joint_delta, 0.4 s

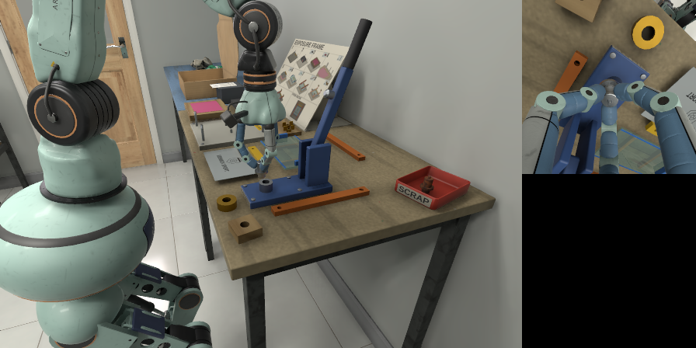R joints 26 0 127 6 45 -124, 296 -147 101, -1 0 -100, -7 100 0, 11, tips 0 -13 146, 12 7 146, -12 7 146. Torso joints 219. Base. Camera 117 -672 374, 28 83 -48, 94 -33 -3

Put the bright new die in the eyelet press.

R455526501501466424517t500528481i465479469m533481471
